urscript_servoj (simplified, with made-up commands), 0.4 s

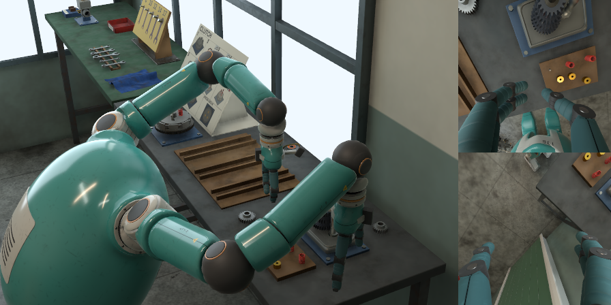R joints 156 108 -98 93 107 -113 -31, 430 -475 225, 0 1 -100, 65 76 1, 126, tips 0 -75 146, 12 74 147, -12 74 147. L joints 146 38 -89 94 -63 84 -21, 443 -52 133, 0 0 -100, -25 -97 0, 22, tips 0 20 146, 12 -19 146, -12 -19 147. Torso joints 328. Base. Camera -108 -1412 1070, 27 83 -49, 94 -33 -4
right: servoj([2.7210, 1.8924, -1.7172, 1.6308, 1.8740, -1.9790, -0.5366])
right: rq_move(0)
right: set_thumb([0.000, -0.075, 0.146])
right: set_index([0.012, 0.074, 0.147])
right: set_middle([-0.012, 0.074, 0.147])
left: servoj([2.5564, 0.6703, -1.5482, 1.6417, -1.0972, 1.4693, -0.3632])
left: rq_move(211)
left: set_thumb([0.000, 0.020, 0.146])
left: set_index([0.012, -0.019, 0.146])
left: set_middle([-0.012, -0.019, 0.147])
set_torso([0.328])
set_base([0.000, 0.000, 0.0000])

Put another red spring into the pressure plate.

right: servoj([2.7219, 1.8923, -1.7164, 1.6306, 1.8748, -1.9795, -0.5360])
left: servoj([2.5152, 0.3945, -1.5519, 1.3597, -1.1382, 1.4522, -0.3917])
